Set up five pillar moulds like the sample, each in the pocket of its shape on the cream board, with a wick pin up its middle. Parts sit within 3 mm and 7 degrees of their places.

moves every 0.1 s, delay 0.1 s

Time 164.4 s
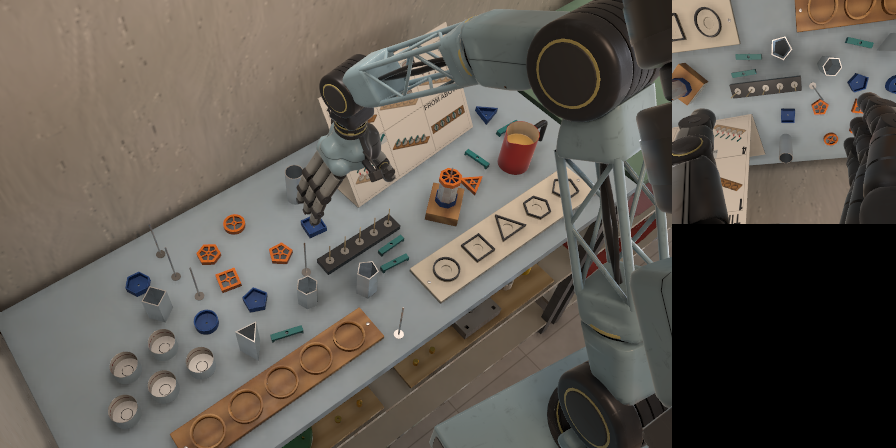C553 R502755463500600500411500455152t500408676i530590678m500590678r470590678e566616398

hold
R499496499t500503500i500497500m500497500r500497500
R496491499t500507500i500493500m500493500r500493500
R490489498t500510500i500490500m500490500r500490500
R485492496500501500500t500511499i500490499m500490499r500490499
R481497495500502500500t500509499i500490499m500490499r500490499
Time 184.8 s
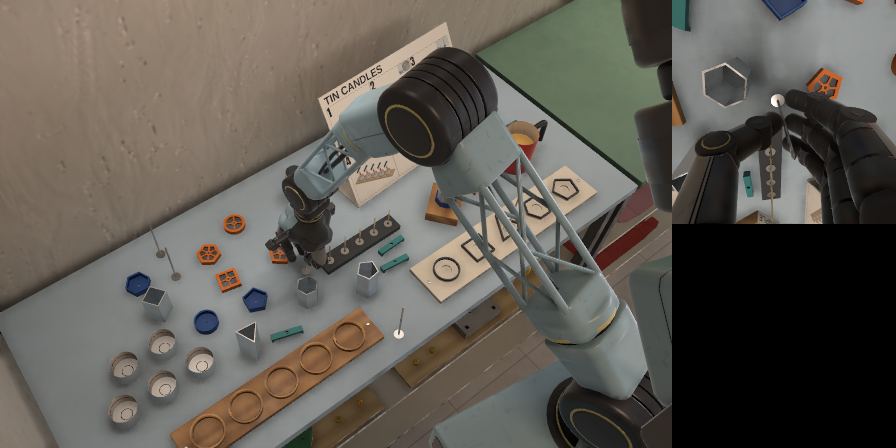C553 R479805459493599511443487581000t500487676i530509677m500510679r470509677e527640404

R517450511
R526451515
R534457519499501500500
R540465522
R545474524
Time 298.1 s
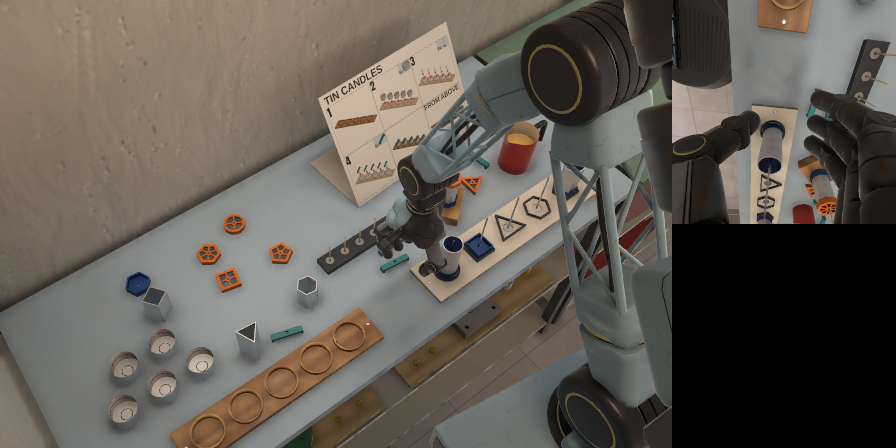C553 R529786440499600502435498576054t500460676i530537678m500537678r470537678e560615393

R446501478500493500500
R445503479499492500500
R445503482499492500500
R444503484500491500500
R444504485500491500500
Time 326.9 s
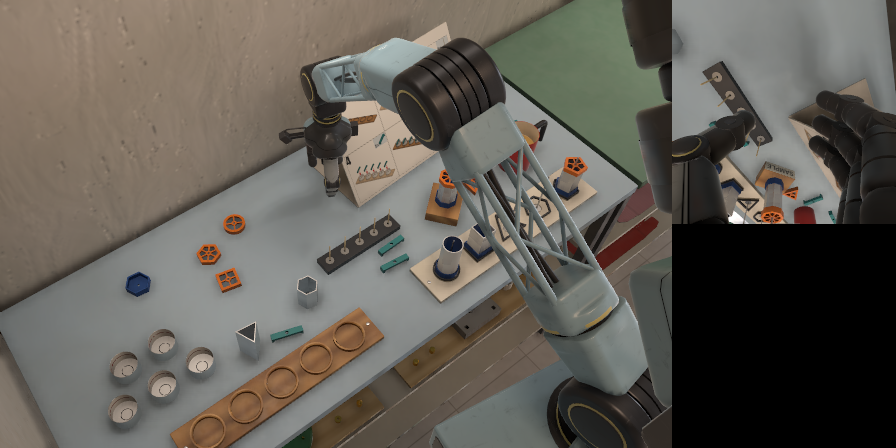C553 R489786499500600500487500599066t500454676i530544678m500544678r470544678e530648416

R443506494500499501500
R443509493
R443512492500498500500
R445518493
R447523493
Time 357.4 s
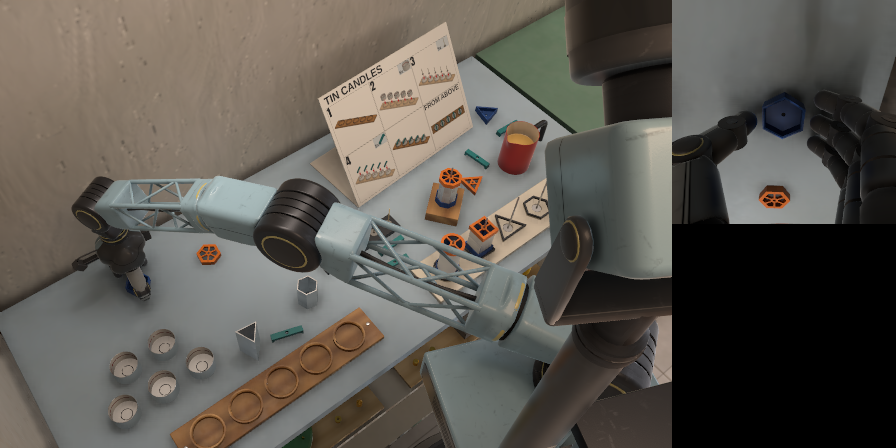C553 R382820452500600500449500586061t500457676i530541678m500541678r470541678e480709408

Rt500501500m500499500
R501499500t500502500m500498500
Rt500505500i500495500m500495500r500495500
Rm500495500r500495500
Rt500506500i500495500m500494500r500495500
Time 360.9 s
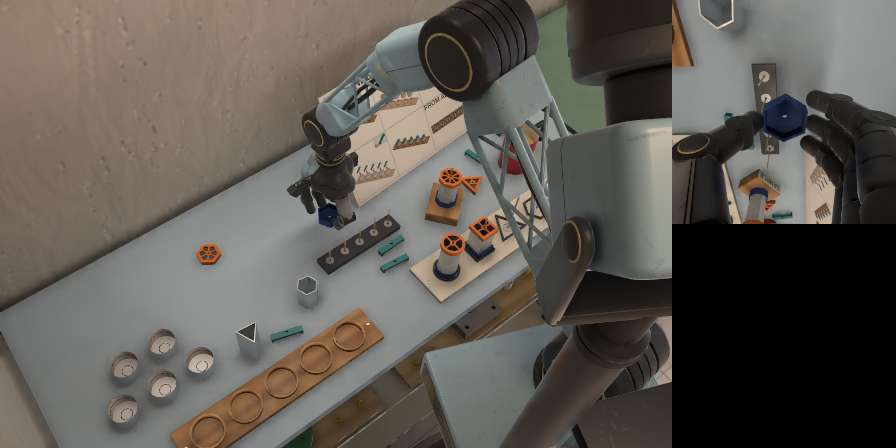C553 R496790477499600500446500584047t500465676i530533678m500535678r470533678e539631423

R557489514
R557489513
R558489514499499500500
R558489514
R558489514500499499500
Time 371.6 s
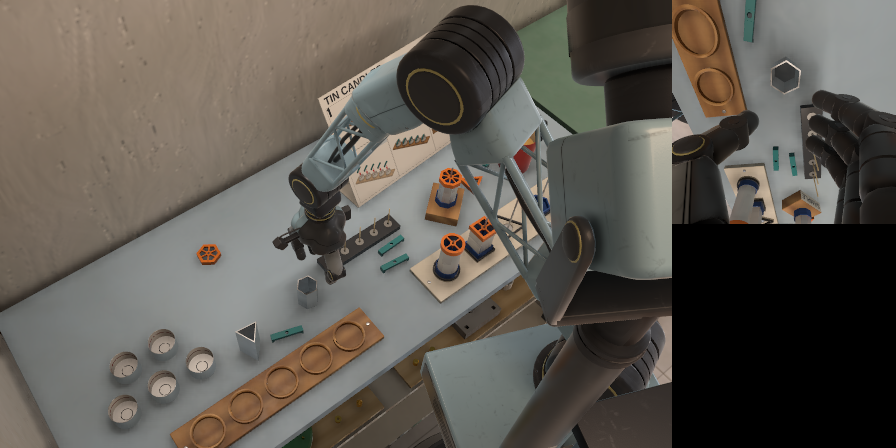C553 R486795444500600500454500589058t500459676i530539678m500540678r470539678e529627405

R489523495
R498513499
R501505500
hold
hold
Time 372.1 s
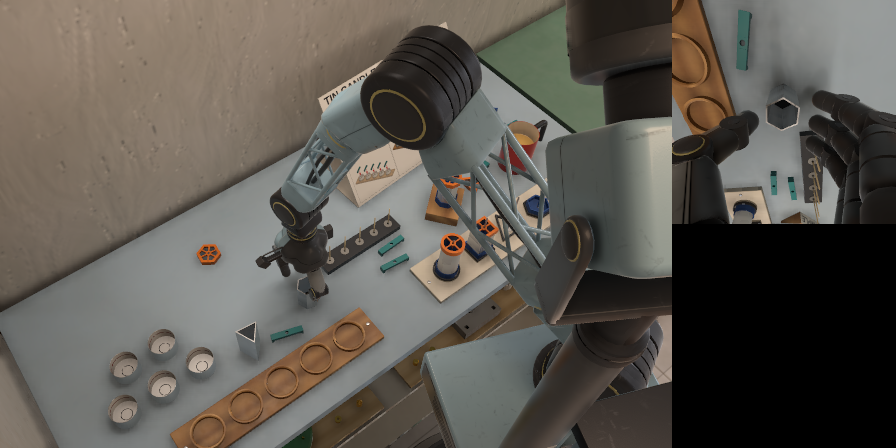C553 R479805441501600500454500589058t500459676i530539678m500540678r470539678e521634406

hold
hold
hold
R501500501
hold
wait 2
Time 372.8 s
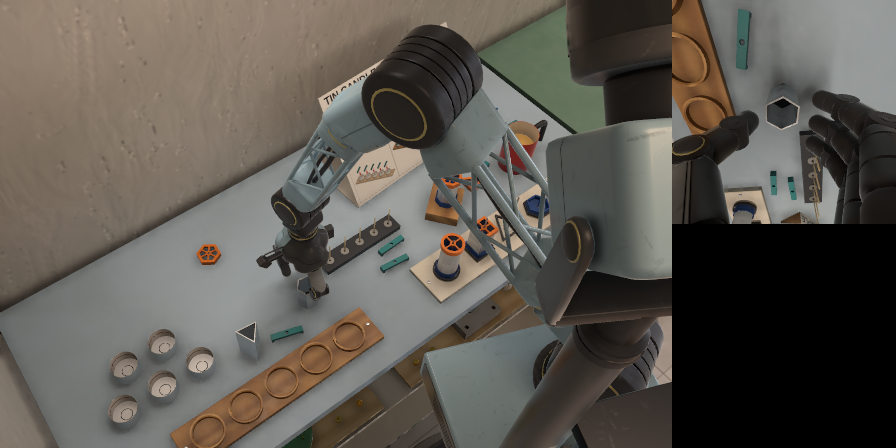C553 R480805442500600500454500589058t500459676i530539678m500540678r470539678e521634406

R500505500t500503500i500497500m500497500r500497500
R501511500i500498500m500498500r500498500
R501518499t500501500i500499500
R501520499t500501500i500499500m500499500r500499500
R501519499500501501500t500504499i500497499m500497499r500497499
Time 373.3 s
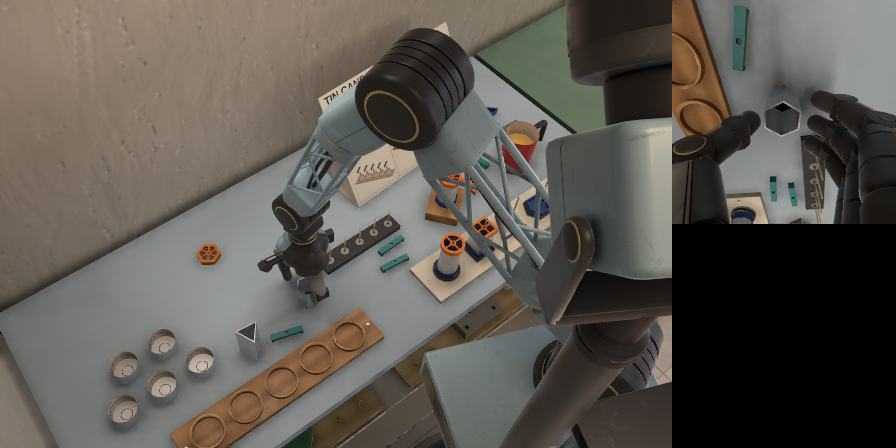C553 R480810441501600500454500589054t500460676i530538678m500538678r470538678e519636408

R501515499t500501500i500499500m500499500r500499500
R501509499t500504500i500498500m500498500r500498500
Rt500499500i500500501m500500501r500500501
Rm500499500
Rt500501500i500499500m500498500r500498500
Rt500505500i500495499m500494499r500495499
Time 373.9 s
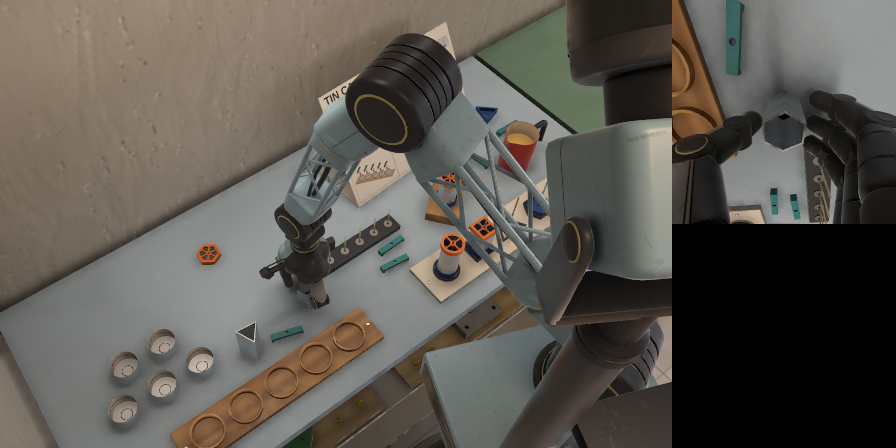C553 R480815441500600500455500589051t500462676i530536678m500536678r470536679e516641411

Ri500494500m500494500r500494500
Rt500505500i500495500m500495500r500495500
Rt500504500i500495500m500496500r500496500
Rt500502500i500500499m500499500r500500499
Rt500504499i500500499m500498499r500500499
hold
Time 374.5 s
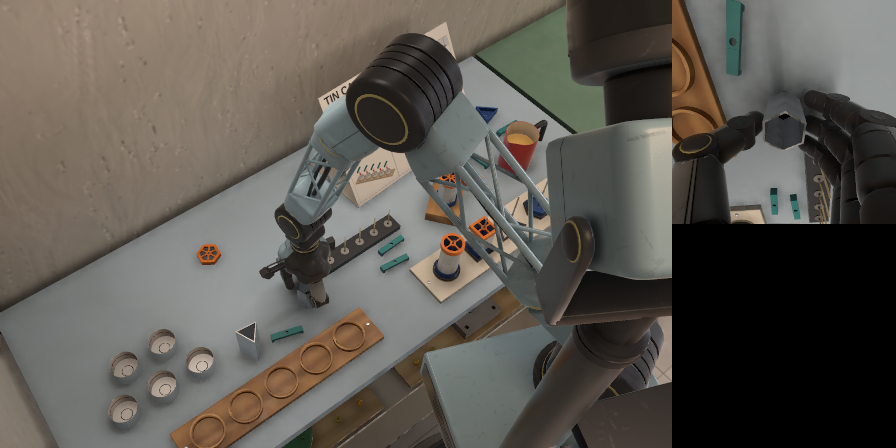C553 R480815441500600500455500589040t500467676i530529678m500531678r470529678e516640411

Rt500505499i500498500m500496499r500498500
Rm500495499
hold
hold
R502491501r500499500
R505481503
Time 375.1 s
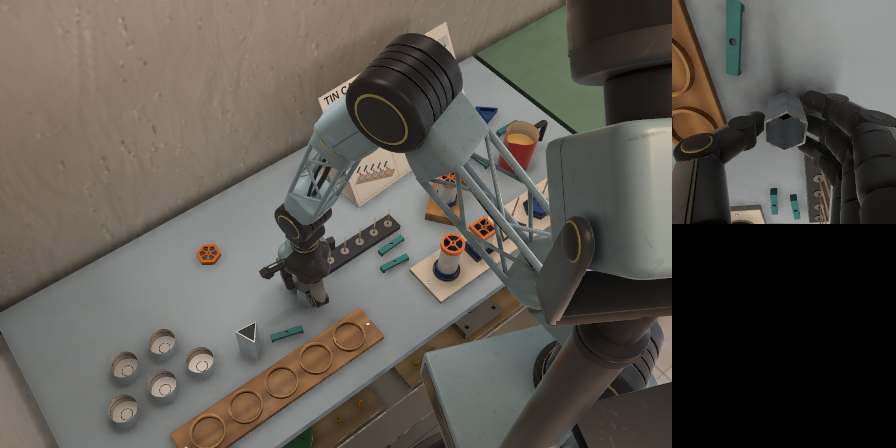C553 R480815441500600500455500589039t500469676i530528677m500531678r470528677e516641411

R516470508m500494499
R528466512
R539467518
R545471521499499499500
R549476523
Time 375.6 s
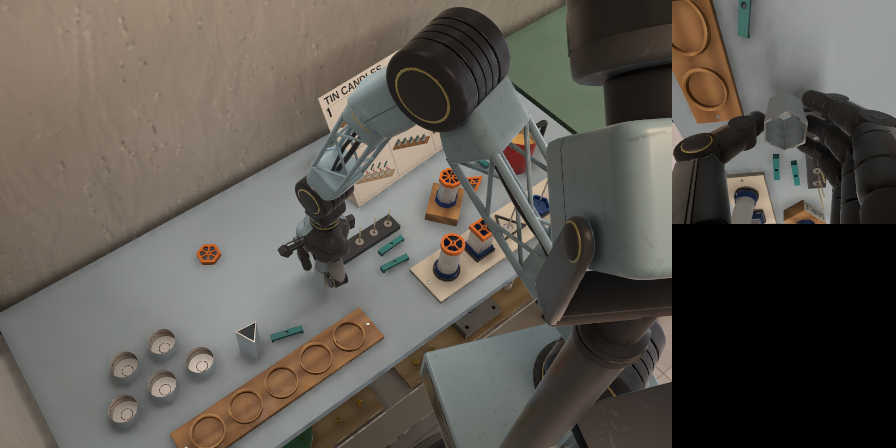C553 R492800447499600501455499589039t500469676i530528677m500531678r470527677e528630409

R550479523
R551481523500499500500
R551483523500498500500
R552485524
R552486525500498499500
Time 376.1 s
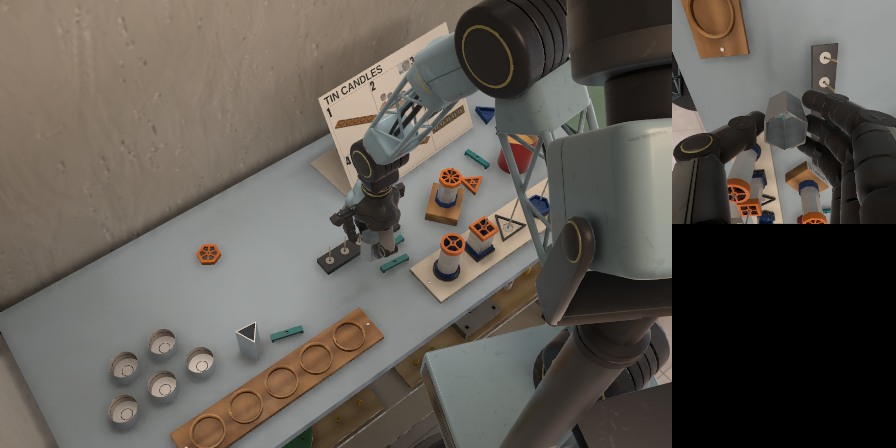C553 R518790458499600500452500588039t500469676i530528677m500531678r470527677e548620413

R552486524500498499500
R552486524500498499500
R552486524500498500500
R552486524500498500500
R553486524500497500500
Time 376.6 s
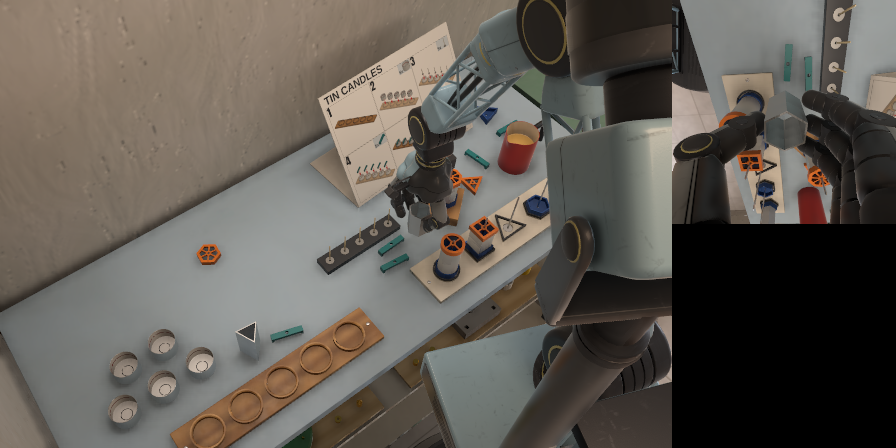C553 R544783469499600500449500586039t500469676i530528677m500531678r470527677e566615415

R552486524500497499500
R552487524500498499500
R552487524500498499500
R553487524500498500500
R553486524500498500500
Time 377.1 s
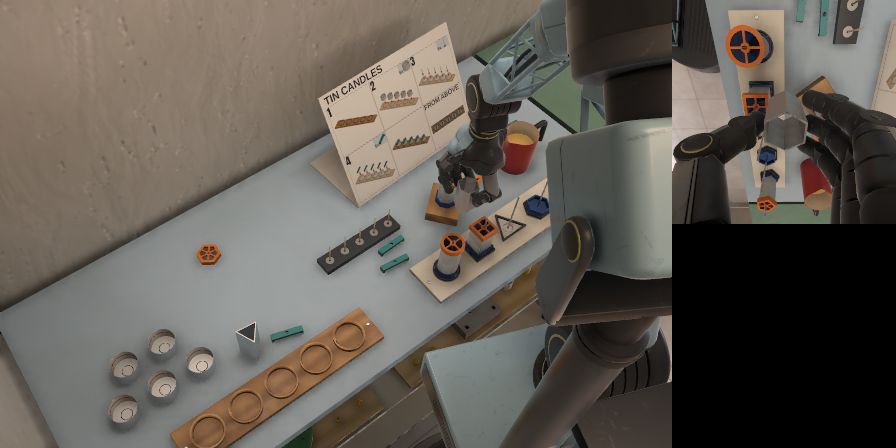C553 R571777481500600500445500584039t500469676i530528677m500531678r470527677e582613416

R552487524500498499500e519500503
R552487524500498499500e518501504
R552488524e519502506
R553489524500499500500e521504507
R553492524
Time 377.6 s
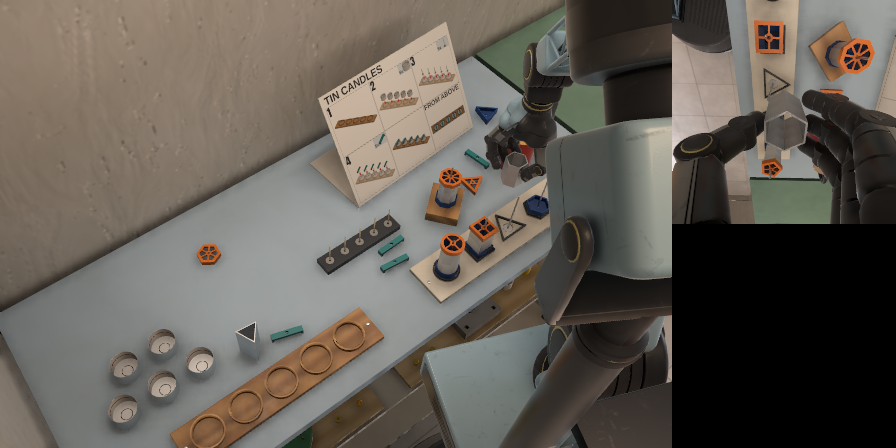C553 R597770493500600500443500582039t500469676i530528677m500531678r470527677e593613418

R552494524501499500500
R551499523
R547504521500499499500
R532512514
R517515508
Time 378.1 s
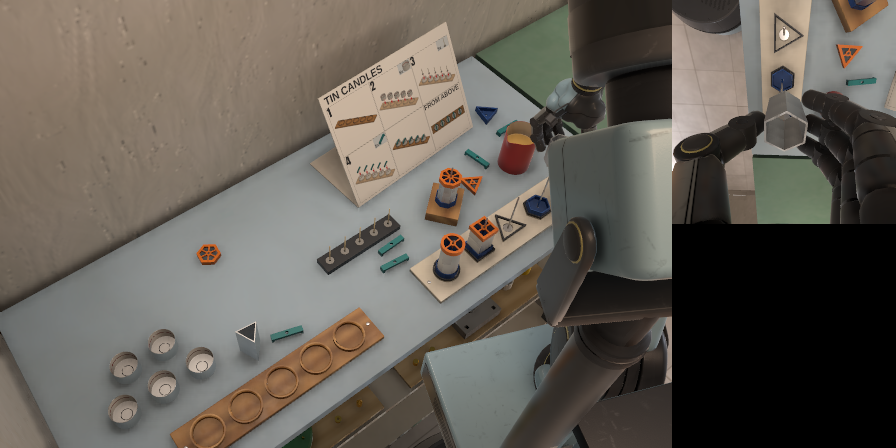C553 R623769504500600499442500581039t500469676i530528677m500531678r470527677e604618424

R505511502
R501504500
hold
hold
R500500500
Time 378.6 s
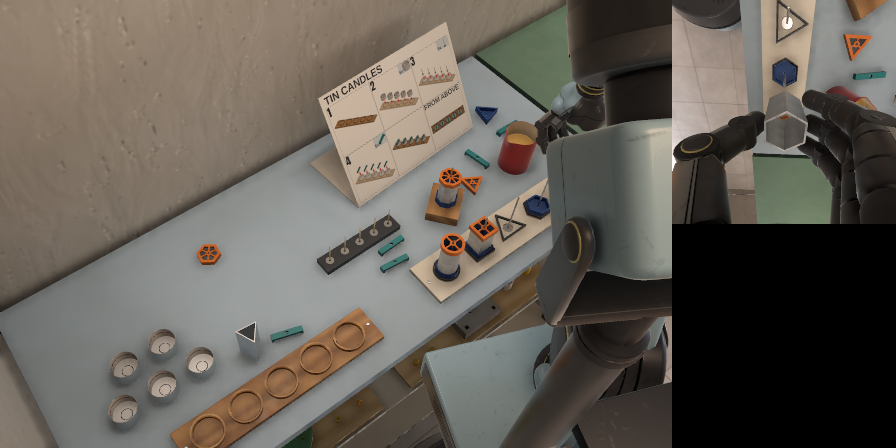C553 R625773505500600500442500581039t500469676i530528677m500531678r470527677e606620428

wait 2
R496503497501500501500
R492507493
R490512491501500501500
R490517492501500501500
R494525495
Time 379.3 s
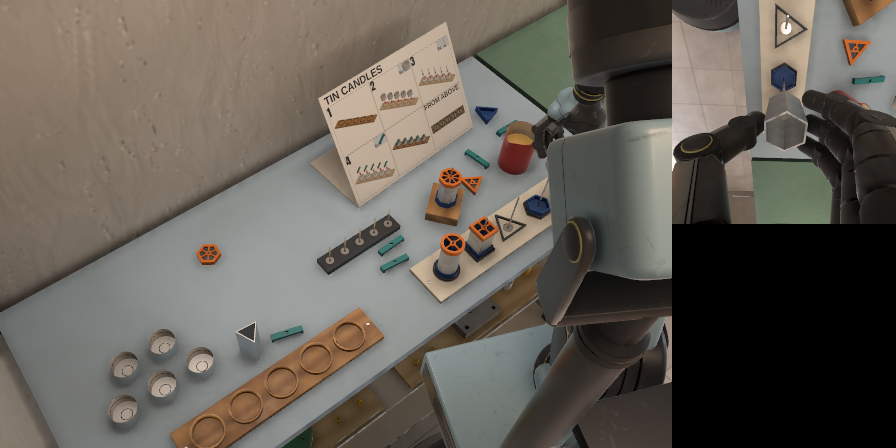C553 R622776503499600501442499581039t500469676i530528677m500531678r470527677e606620428

R498531498
R500535500
R500537500
R500538500
R499537499
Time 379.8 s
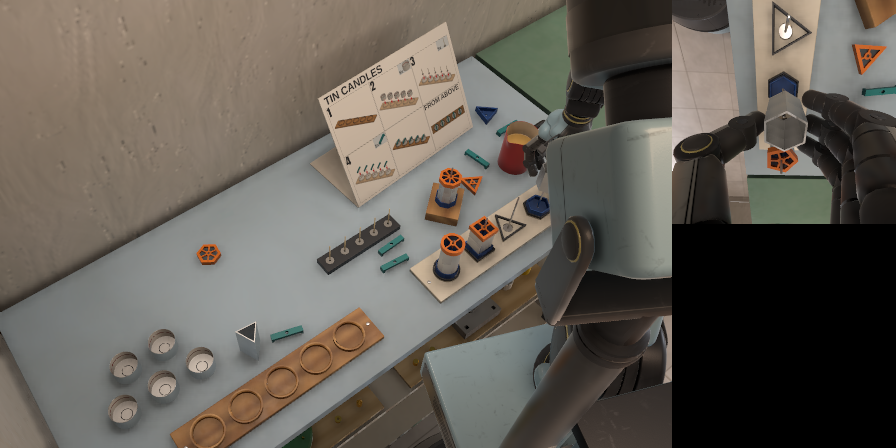C553 R621791502498600501442498581039t500469676i530528677m500531678r470527677e608627437

R499532499
R500525499
R500517500
R500511500
R500509500
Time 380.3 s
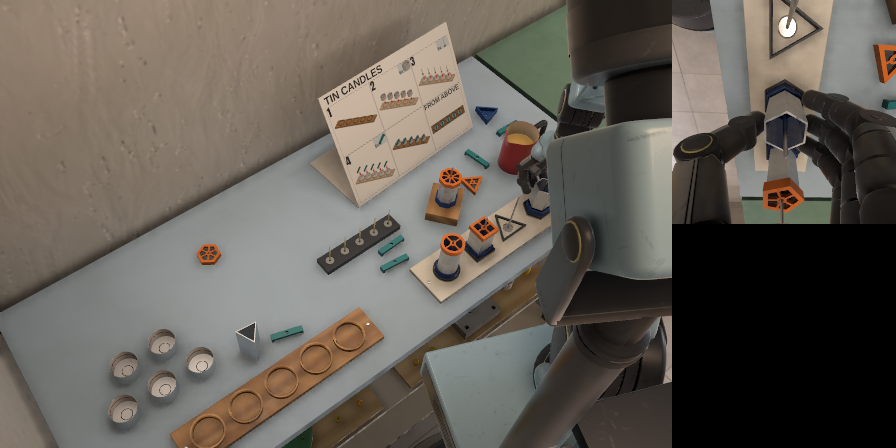C553 R621806502498600501442498581039t500469676i530528677m500531678r470527677e611636446

R500508500
R500505500
R500502500
hold
hold
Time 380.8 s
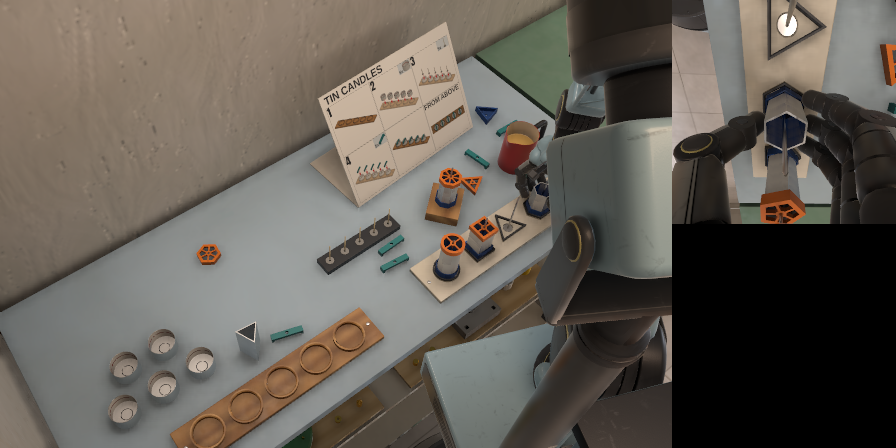C553 R621809502498600501442498581039t500469676i530528677m500531678r470527677e611638448

Rt500503500m500495499
Rt500501500m500498500
Rt500499500m500501500
Ri500501500r500501500
Rt500499500i500502500m500501500r500502500
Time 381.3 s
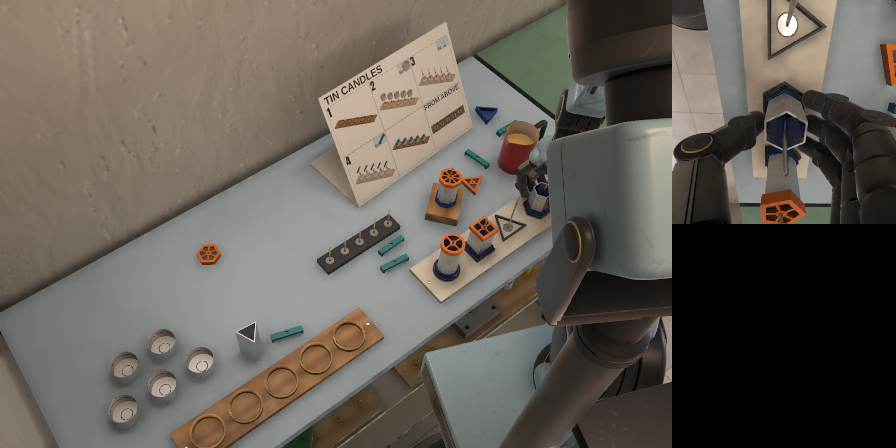C553 R621809502498600501442498581042t500468676i530528677m500533679r470527677e611638448

Rt500499500m500501500
Rt500497500i500504500m500503500r500504500
Rt500495500i500506500m500504500r500506500
Rr500506501
hold
Rt500498500m500500499
Ri500501501r500502500
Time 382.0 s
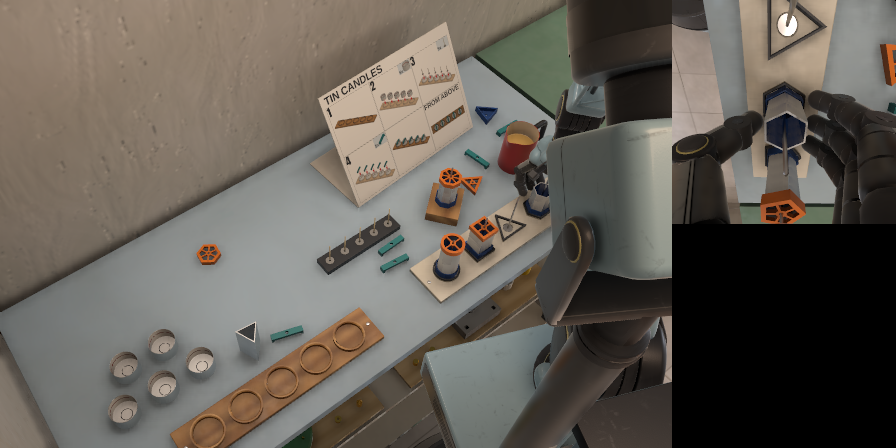C553 R621809502498600501442498581050t500462676i530535677m500536678r470535678e611638448

Rr500501500
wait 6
R500491499t500497500i500503500m500503500r500503500
R500479499t500493500i500507500m500507500r500507500
R500463500t500492500i500508500m500508500r500508500
R499452502
R497446510500501500500
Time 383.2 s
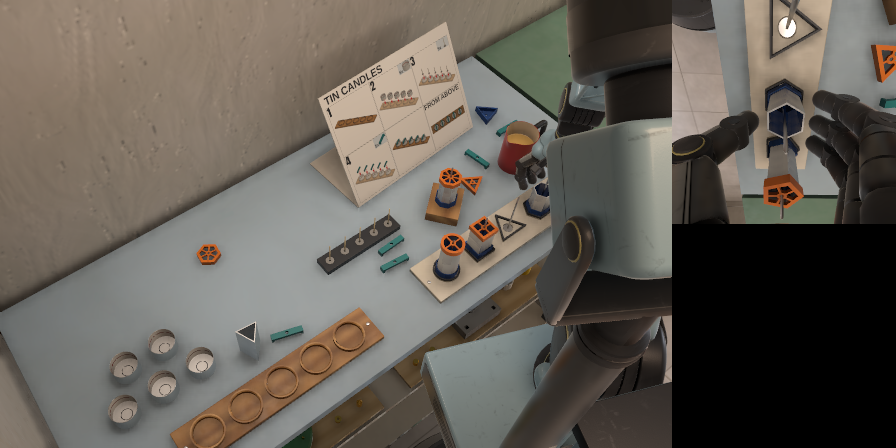C553 R621802501498600502442498581060t500457676i530541678m500541678r470541678e610633443

R495447518500504500500
R491458531499512500500
R489471541499521500500
R488487542499528500500
R490496537499531500500
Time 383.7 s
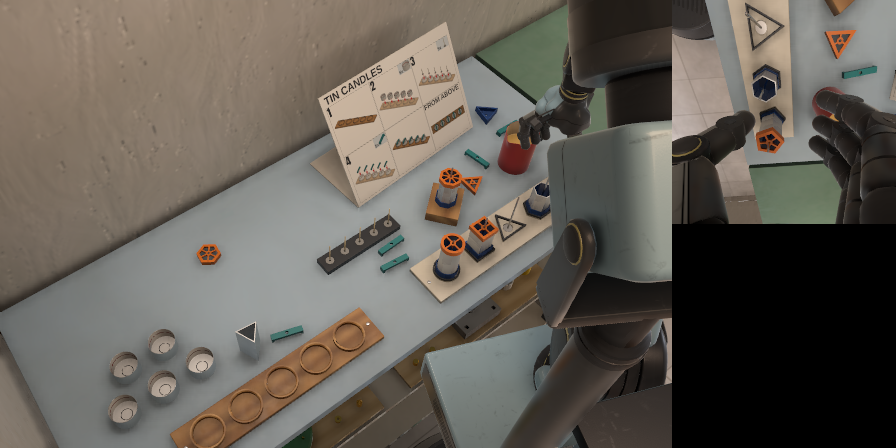C553 R618779512499600502455498589066t500454676i530544678m500544678r470544678e603625435

R491501532500531500500
R492503529500531500500
R493505526500532500500e479516518
R494505524500532500500e479517517
R494506523500531500500e480517516
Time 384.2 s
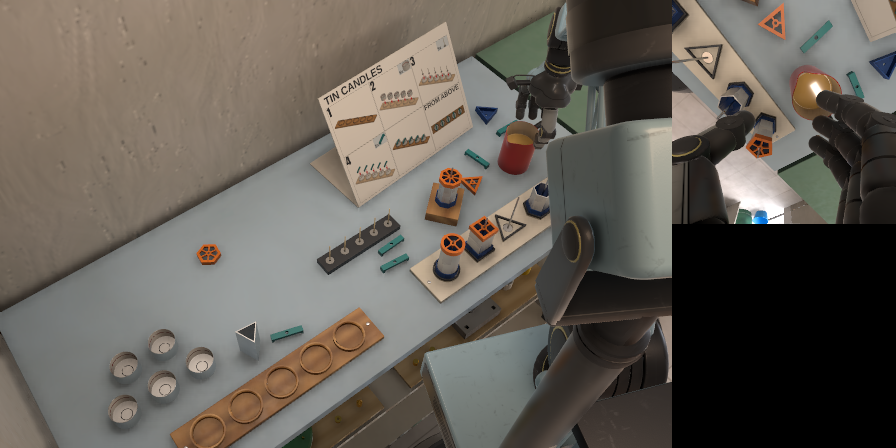C553 R614779529499600501509499600066t500454676i530544678m500544678r470544678e594633445

R494506523500531500500
R494506522500531500500
R494506522500532500500
R494505522501532500500
R493505522501531500500
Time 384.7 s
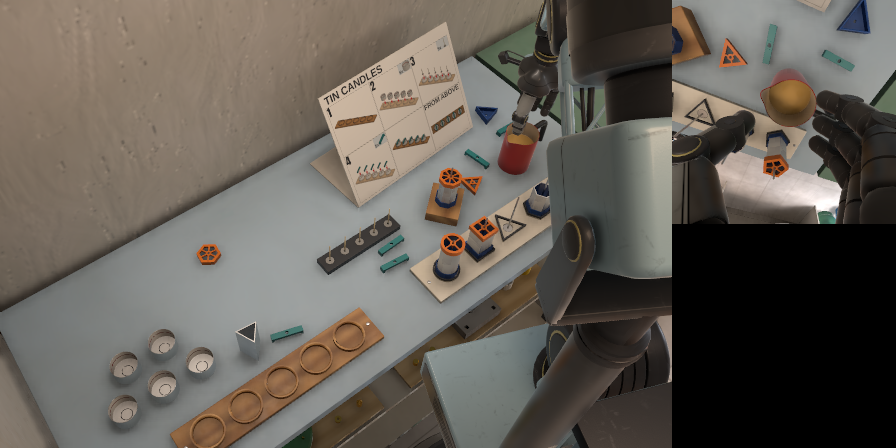C553 R611782540499600500560501580066t500454676i530544678m500544678r470544678e584643453

R494506521500531500500
R494506522500531500500
R494506522500532499500
R493506523500532499500
R493506523500532500500
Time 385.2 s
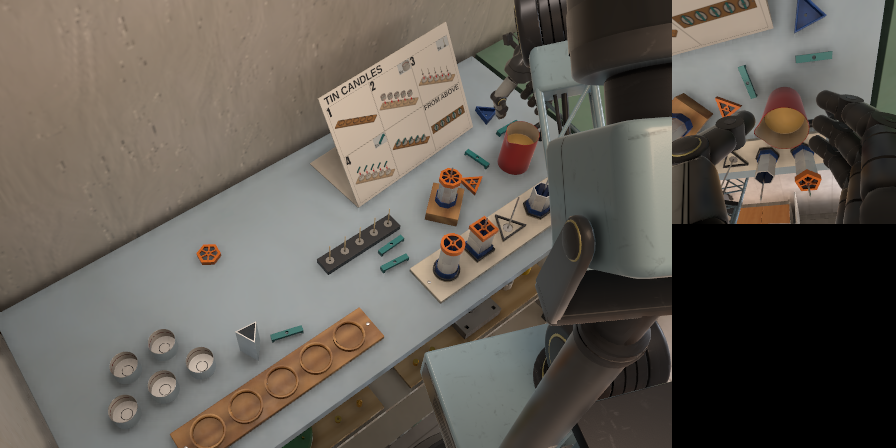C553 R608785552499600500593500536066t500454676i530544678m500544678r470544678e576653460

R493507524500531500500
R494509525500531500500
R492511527501531500500
R491514530501531500500
R491518534500531500500
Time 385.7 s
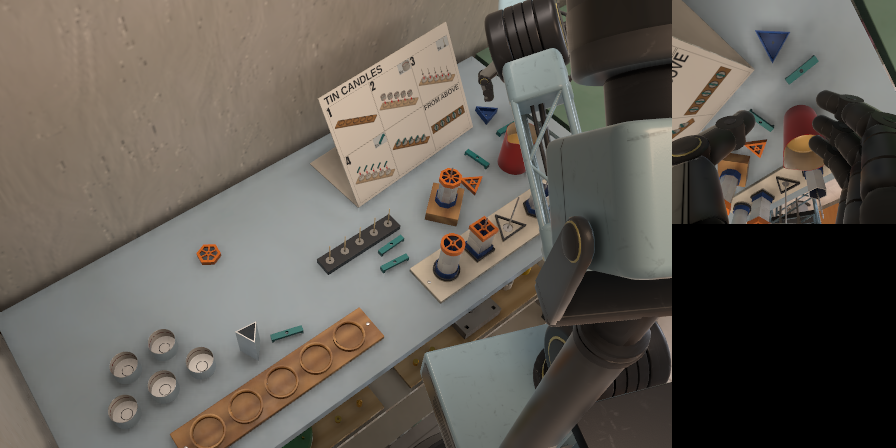C553 R605789564500600500598500481066t500454676i530544678m500544678r470544678e571667468

R490527537500528500500
R490537539500523500500
R491545532501514500500
R494547523501507500500
R497540512
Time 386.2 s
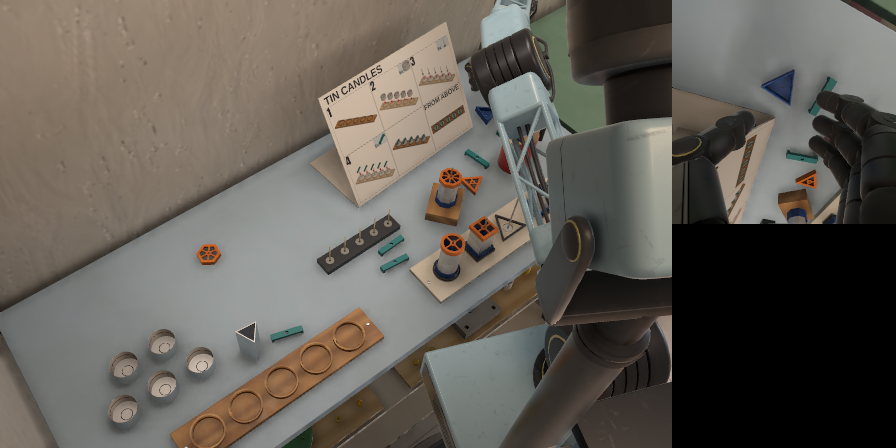C553 R601803582500600499581499442067t500454676i530544678m500544678r470544678e573694478

R499529505
R501515501
hold
R500499500501500500500
hold
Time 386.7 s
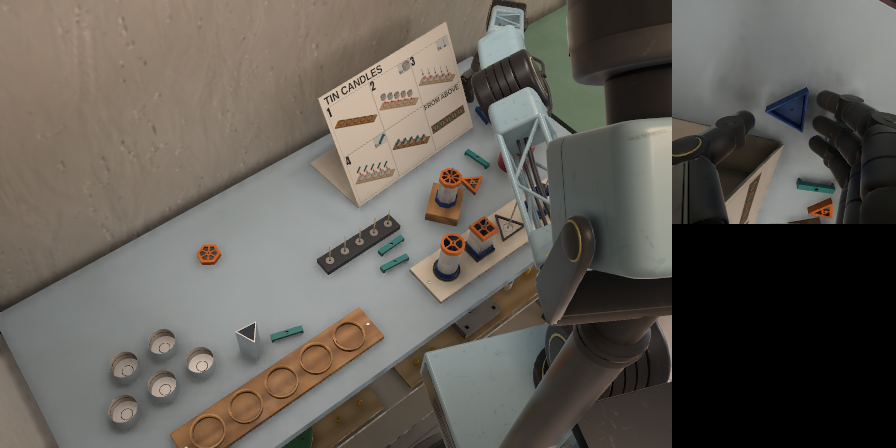C553 R600816586500600500580500440067t500454676i530544678m500544678r470544678e576706481

hold
R501505500t500503500i500497500m500497500r500497500
R502510500i500498500m500499501r500498500e499509501
R502513500t500501500m500499500
R501512500t500501500i500499500
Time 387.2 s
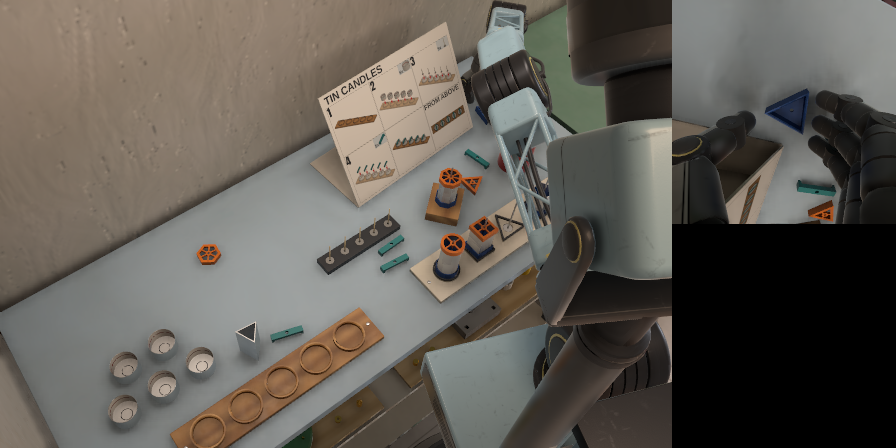C553 R600818586500600500580500440064t500455676i530542678m500543678r470542678e575707481

R501507500t500501500m500498500r500499500
hold
hold
R500500500t500503500i500496500m500497500r500497500
Rt500505500i500495500m500495500r500495500
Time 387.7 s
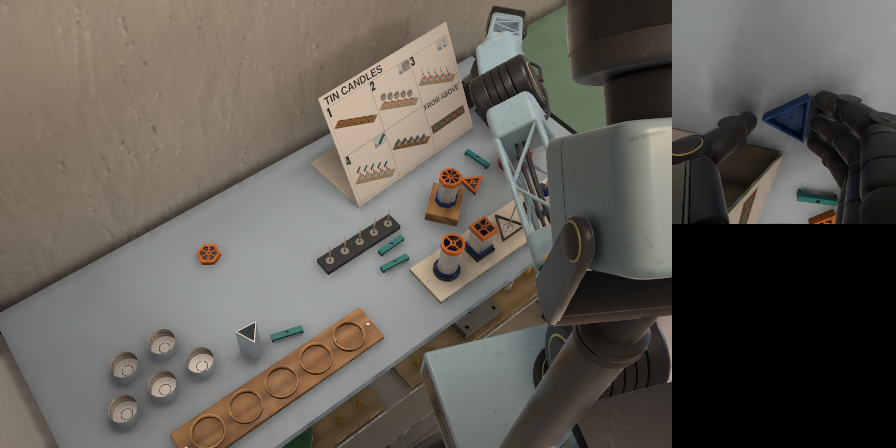C553 R600821586500600500580500440061t500457676i530542678m500541678r470541678e576709481

Rt500505500i500494500m500495500r500495500
Rt500505500i500494500m500495500r500495500
Rt500501500i500499500m500499500r500499500
Rt500504499i500498499m500498499r500498499
hold
Rr500498499
